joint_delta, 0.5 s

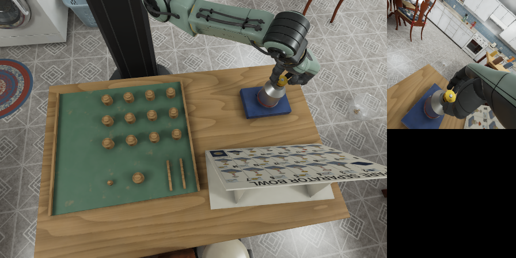R joints -43 40 72 29 -88 -50, 496 543 162, 0 0 -100, -14 99 0, 35, tips 20 29 148, 30 82 150, 8 83 150, -13 48 80. Torso joints 737. Base. Camera 821 173 707, -34 11 -94, 15 99 6

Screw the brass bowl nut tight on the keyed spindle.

R500500500500500500478t502522494i499489497m499490497r500500496 B500500500
